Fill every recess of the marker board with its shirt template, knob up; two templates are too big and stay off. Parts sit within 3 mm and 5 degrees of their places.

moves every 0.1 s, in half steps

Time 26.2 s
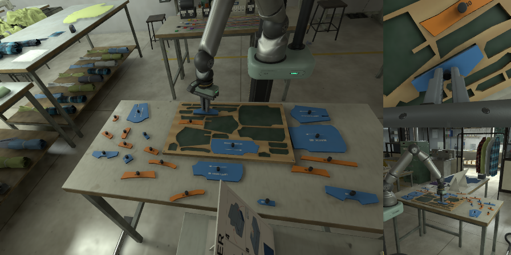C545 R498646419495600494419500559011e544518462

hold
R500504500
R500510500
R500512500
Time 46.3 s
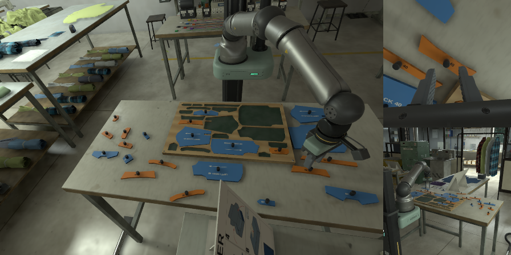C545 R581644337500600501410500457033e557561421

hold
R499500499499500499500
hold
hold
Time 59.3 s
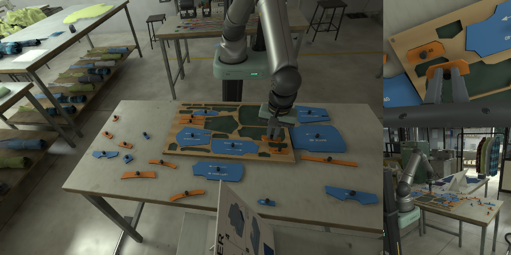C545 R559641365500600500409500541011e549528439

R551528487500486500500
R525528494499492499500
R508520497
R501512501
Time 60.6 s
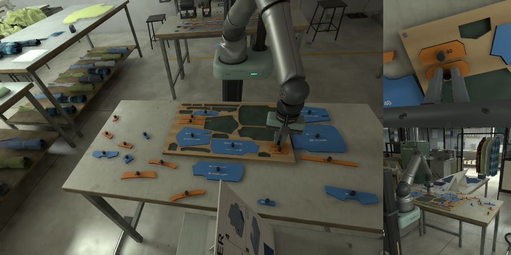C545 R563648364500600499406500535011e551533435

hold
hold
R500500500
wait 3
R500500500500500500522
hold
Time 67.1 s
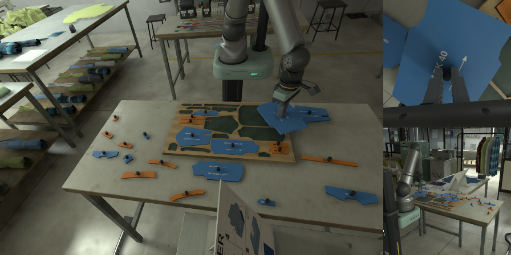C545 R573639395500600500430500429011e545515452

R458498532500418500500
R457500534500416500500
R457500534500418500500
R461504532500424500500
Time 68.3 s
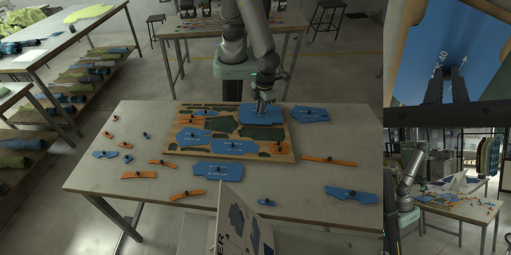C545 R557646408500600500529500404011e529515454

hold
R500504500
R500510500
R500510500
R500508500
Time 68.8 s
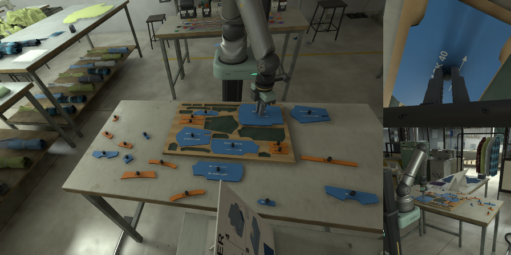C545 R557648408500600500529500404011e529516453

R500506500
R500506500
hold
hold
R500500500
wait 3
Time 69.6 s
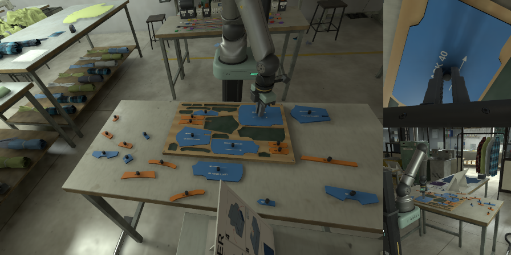C545 R557649408500600500529500404011e529516452

R500500500500500500522
hold
hold
hold
R500496500
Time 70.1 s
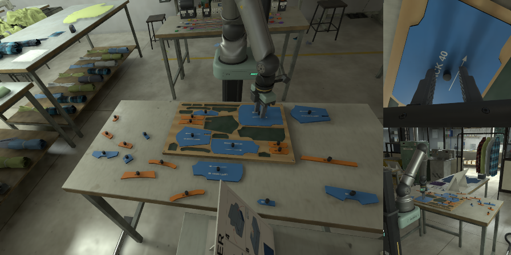C545 R557649408500600500529500404033e529516452

R503488500500498500500
R514478500500494500500
R535468498500488500500
R558464497500478500500
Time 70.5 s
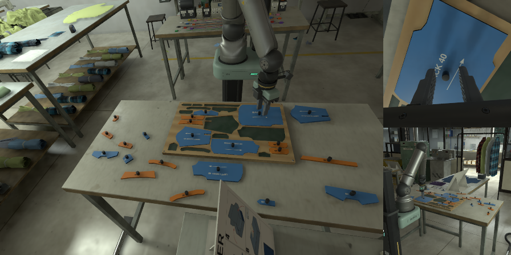C545 R560644408500600500533500406033e530514455

R582472495500468500500
R602486495500462500500
R610496494500458500500
R613500494500456500500
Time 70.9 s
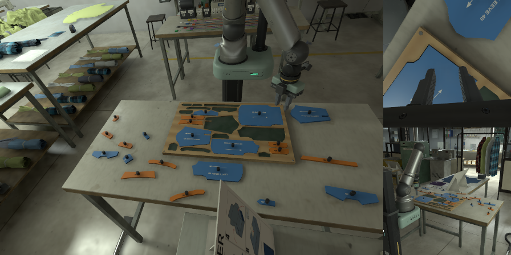C545 R581640407500600500558500419033e538516451

R613504494500458500500
R606508496501460499500
R586514496501466499500
R564516497499476499500
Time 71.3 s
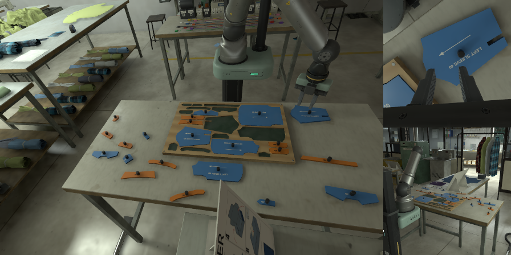C545 R604642406500600501580501440033e547523443

R540514499499486499500
R518510498499492499500
hold
R500500500500500500500
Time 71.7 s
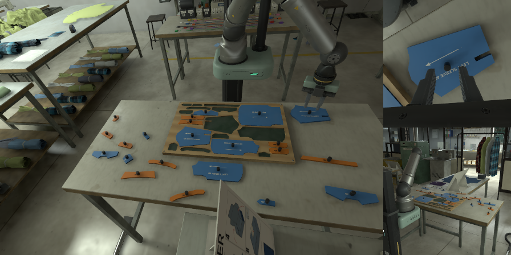C545 R609644405500600500584500446033e551526441

hold
R500500500
R500506500
R500516500
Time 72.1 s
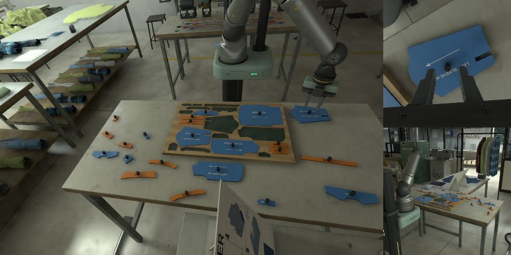C545 R609645405500600500584500446033e551526441

R500524500
R500528500
R500528500
R500520500
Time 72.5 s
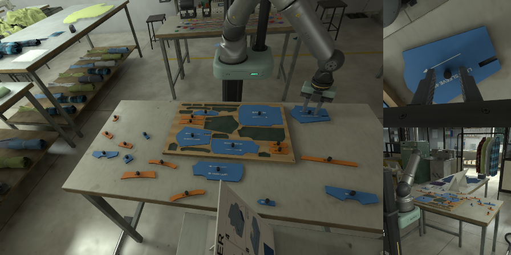C545 R609651405500600500584500446033e552529438

R500510500
hold
hold
R500500500500500500467
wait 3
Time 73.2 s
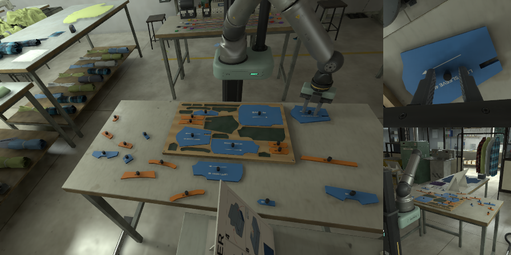C545 R609652405500600500584500446033e553530438

hold
hold
hold
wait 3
R497486500500502500500
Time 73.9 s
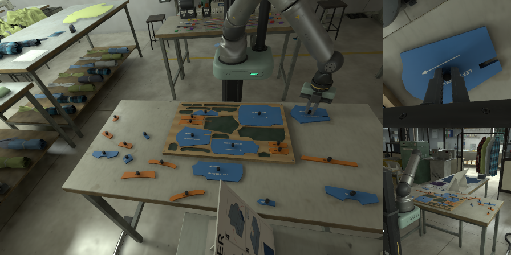C545 R609652405500600500584500445011e553530438

R494470500500508500500
R479456499500520500500
R462450497500536500500
R442456497500556500500
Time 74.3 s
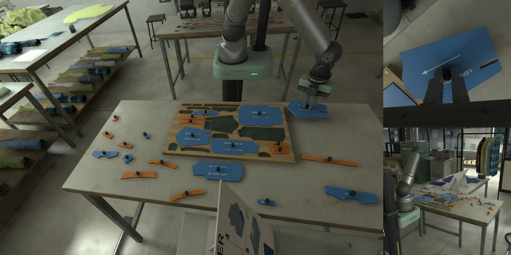C545 R603642405500600500570500429011e549524443

R426468496500572500500
R416484495500580500500
R412494494501582501500
R411500495501584501500
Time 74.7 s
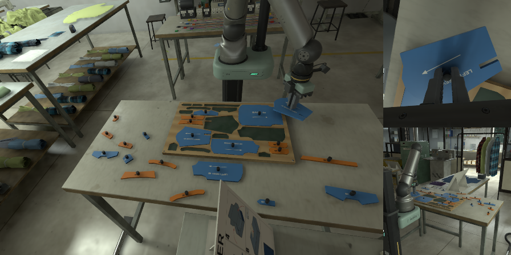C545 R585639404500600500517500401011e544516451

R411500495500586500500
R411500495500586500500
R411498495500584500500
R411498492500584500500
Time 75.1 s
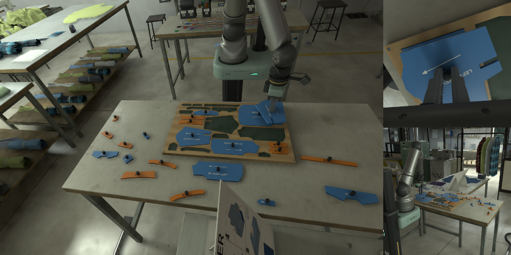C545 R567639403500600500460500408011e540512456

R412500494501584501500
R411500495501584501500
R411500495500584500500
R411500495499584501500
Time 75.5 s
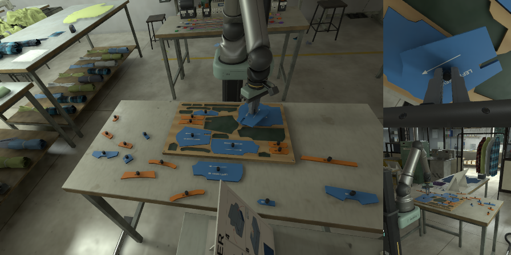C545 R545639401500600500409500459011e537511459

R412500494499584501500
R412498494500584500500
R411500495500584500500
R418506496500578500500
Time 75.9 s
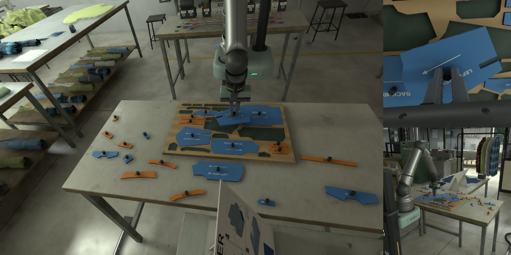C545 R528639400500600500401500514011e533511459

R426510496500570500500
R445520497500554500500
R465526497500534500500
R482526499501518501500
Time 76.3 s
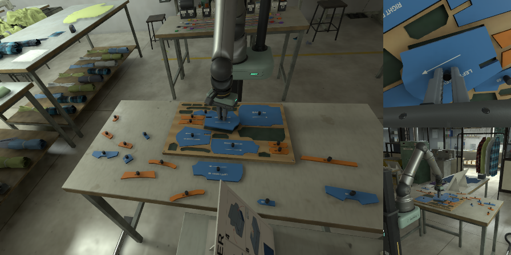C545 R515644399500600500416500555011e530514455

R493520499
R500512500
hold
hold
hold
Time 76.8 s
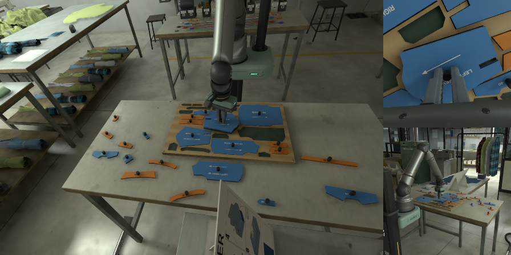C545 R515646399500600500417500556011e530516453

R500504500
R500508500
R500510500
R500510500
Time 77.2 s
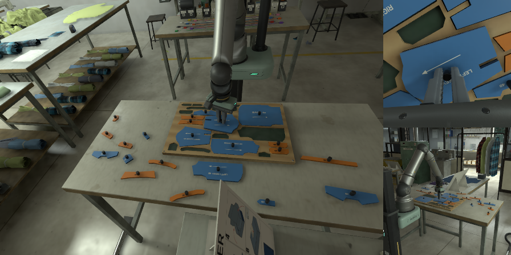C545 R515648399500600500417500556011e530517452

R500508500
R500504500
R500502500
hold
hold
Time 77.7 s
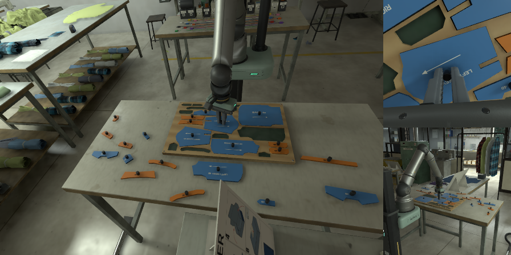C545 R515649399500600500417500556011e530517451

R500502500500500500522
hold
hold
hold
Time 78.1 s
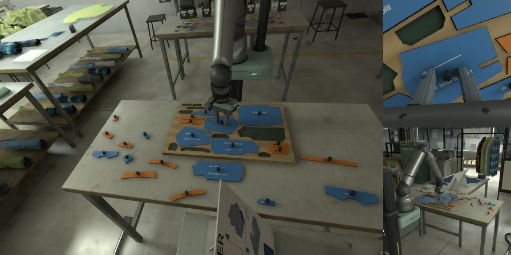C545 R515649399500600500417500556033e530518451

R500494500
R498484496500498500500
R497472480500486500500
R493466461500472500500
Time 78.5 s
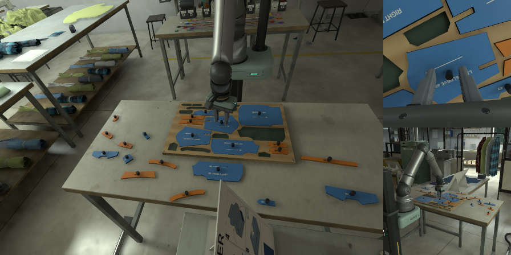C545 R514645396500600500413500549033e529517452

R488468434500454500500
R484476407500434500500
R480488387500420500500
R479496380500414500500
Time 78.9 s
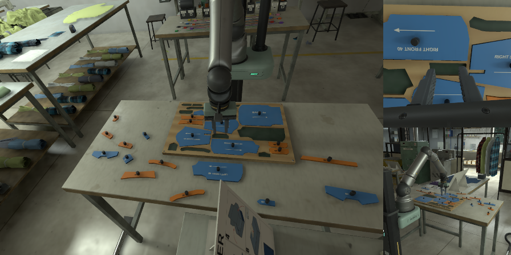C545 R511640375500600500400500499033e524523446

R479502377500414500500
R479506377500414500500
R480510390499422499500
R485516408497436500500
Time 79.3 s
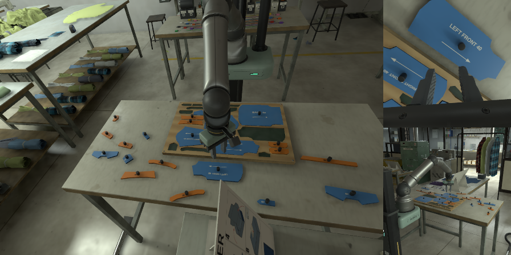C545 R506642350501600501419501442033e516543433

R489516437497454500500
R496514463499474501500
R497510483499488501500
hold
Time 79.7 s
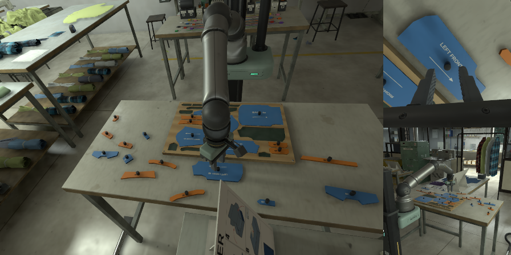C545 R505644343500600500431500428033e515554427

hold
hold
hold
R501512499
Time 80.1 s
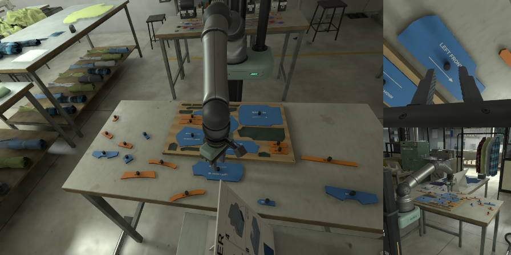C545 R505644343500600500431500428033e515554427

R501524499
R500530500
R499528501
R500522500
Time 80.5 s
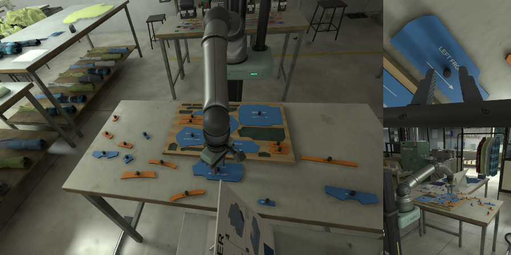C545 R505650343500600500431500428033e515557426

R500514500
hold
hold
R500500500500500500467
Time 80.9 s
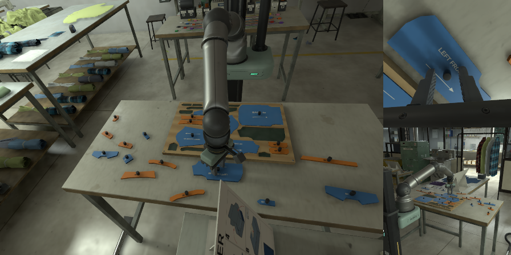C545 R505652343500600500431500428033e515557426

hold
hold
hold
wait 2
R504486501
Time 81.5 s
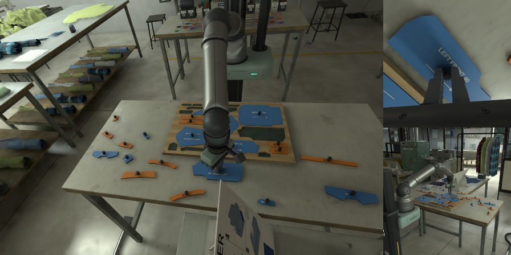C545 R505652343500600500431500428011e515557426

R509472505
R523456516
R539448532
R562452548
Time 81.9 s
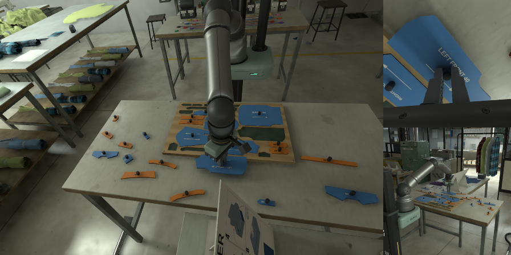C545 R510643347500600500431500428011e517548429

R579468562
R589484569501502499500
R592494571
R594500573
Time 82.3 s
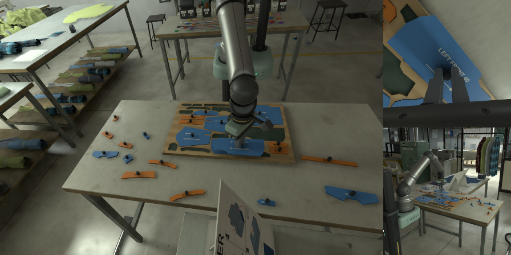C545 R529639361500600500430500429011e525532438

R592500574
R587498569
R578498560500502500500
R559504545
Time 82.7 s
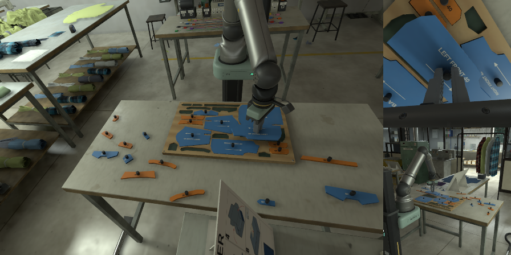C545 R548639376500600499429500429011e534522445

R540510530
R519520515
R507528504
R500528500
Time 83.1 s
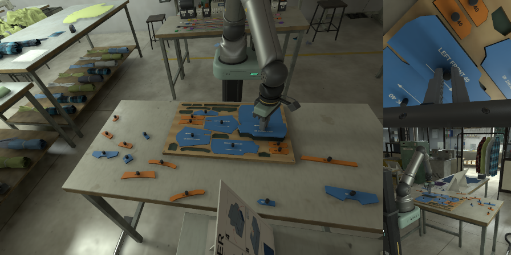C545 R553642381500600500429500429011e537522444

R500520500
R500510500
hold
hold
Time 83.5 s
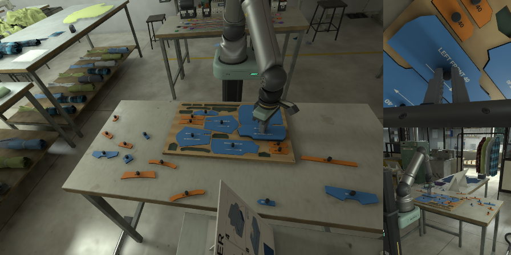C545 R553646381500600500429500429011e537524443

R500504500
R500510500
R500510500
R500508500
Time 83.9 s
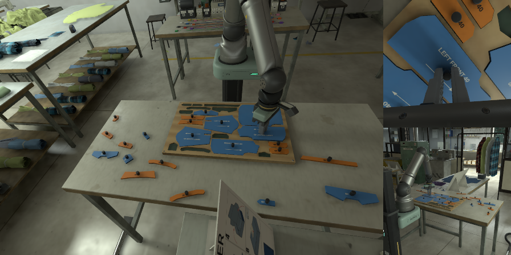C545 R553648380500600500429500429011e537524442

R500508500
R500506500
hold
hold
R500502500500500500522
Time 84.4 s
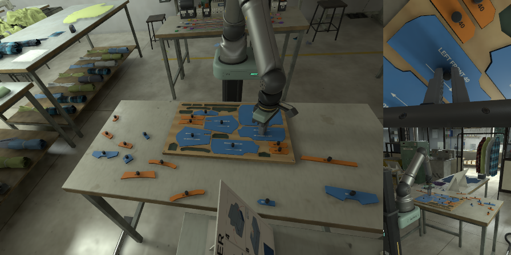C545 R553649381500600500429500429011e537525442

hold
hold
hold
R503494500500498500500
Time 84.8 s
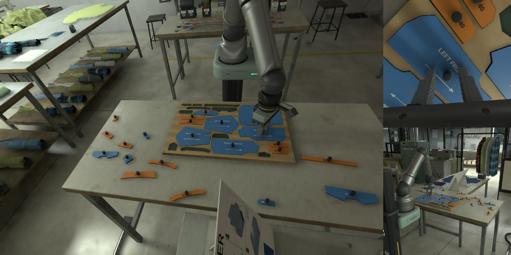C545 R553649381500600500429500429033e537525441

R504484498
R512474490500488500500
R525466480500474500500
R544466465500458500500
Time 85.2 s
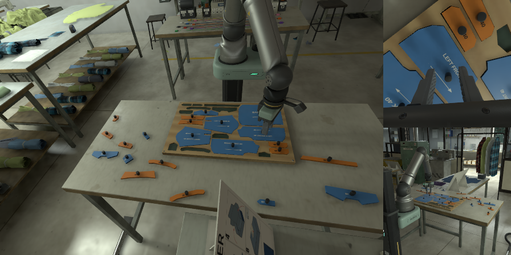C545 R556644378500600500437500422033e537524443

R564476453500440500500
R576488443500428500500
R581496439500422500500
R582500437500420500500
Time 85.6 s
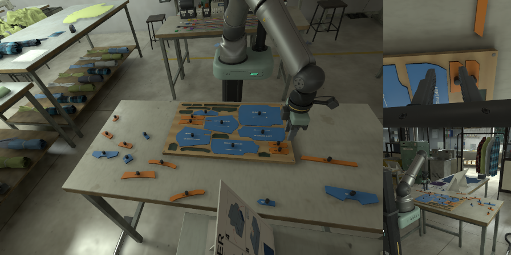C545 R574640365500600500492500400033e540532435

R583502436500422500500
R582502437500422500500
R582504437499422499500
R572510444499430499500
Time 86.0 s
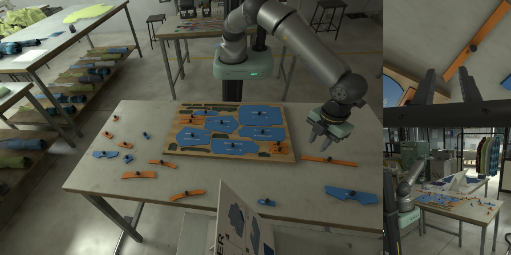C545 R592641351500600501549501413033e548548425

R560516455497442500500
R544516468497458500500
R525514482500476500500
R511510491500490500500
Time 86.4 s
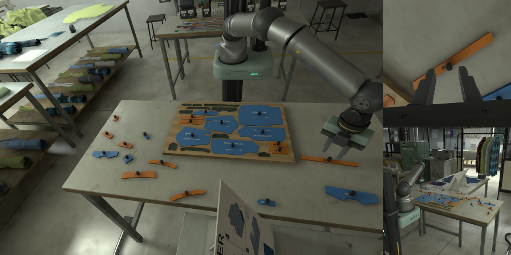C545 R600644345500600501570501429033e557561421

hold
hold
hold
hold
R500512500
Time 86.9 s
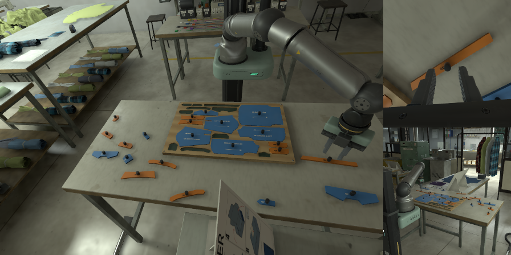C545 R601644345500600500571500429033e557562421

R499524499
R500530500
R501528499
R500520500
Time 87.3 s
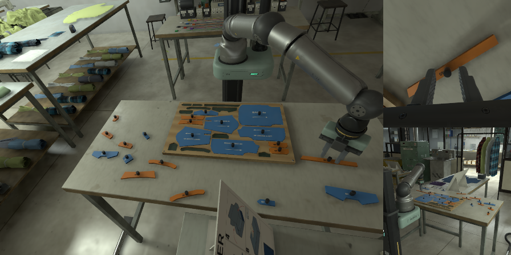C545 R601650345500600500571500429033e557565420

R500514500
hold
hold
R500498500500498500467
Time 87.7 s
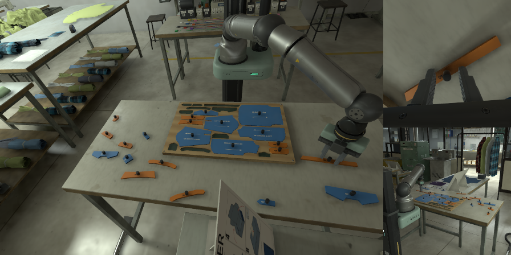C545 R601652345500600500571500429033e558566420

hold
hold
hold
hold
hold
